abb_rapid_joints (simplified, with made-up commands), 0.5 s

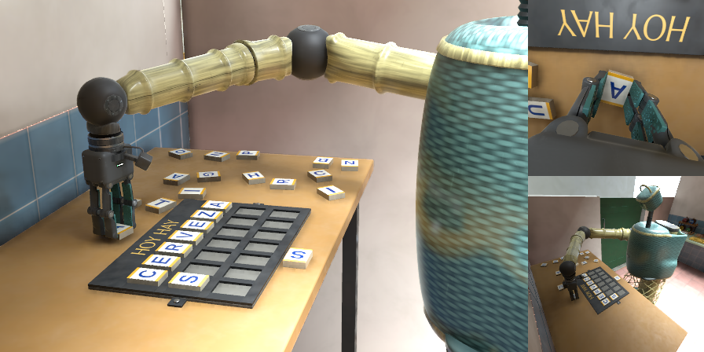R joints 97 -2 84 81 98 85 -108, 691 298 24, 1 0 -100, -18 98 -1, 39. Torso joints 545. Base. Camera -321 1038 508, 62 -72 -31, -76 -65 -3
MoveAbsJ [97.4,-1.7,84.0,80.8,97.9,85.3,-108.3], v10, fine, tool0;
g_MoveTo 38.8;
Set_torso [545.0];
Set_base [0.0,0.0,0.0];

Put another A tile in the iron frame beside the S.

MoveAbsJ [100.2,-1.2,86.1,85.8,100.2,87.0,-106.3], v150, fine, tool0;
g_MoveTo 33.0;
